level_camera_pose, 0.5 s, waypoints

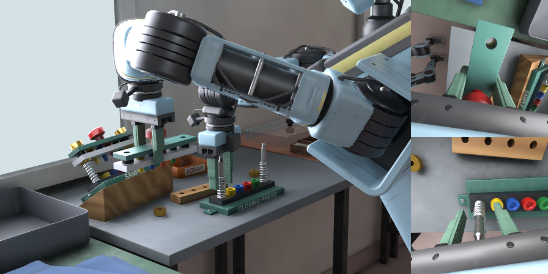R 26 451 1461, 0 100 -2, 53 2 85, 50. L -120 348 1309, 2 100 1, -73 1 68, 40. Base. Camera 518, 0 23 97, 100 2 0
R506613615500600498553502585050 L470587577502600501427501568040 B500500500

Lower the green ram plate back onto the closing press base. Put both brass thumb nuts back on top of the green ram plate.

R507596617500600498553502585050 L470586577502600501427501568030
